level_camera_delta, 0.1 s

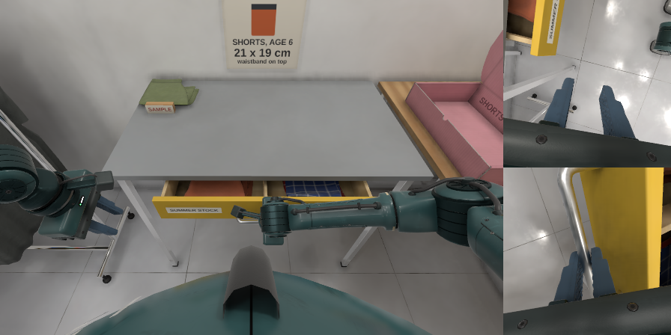R 52 608 343, 1 88 47, -1 -47 88, 12. L -284 441 251, 19 96 21, 0 22 -98, 32. Base. Head 0 48. Camera 1316, 0 74 67, 100 0 0

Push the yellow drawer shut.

R501498523505500500496 L500500500 B500500500
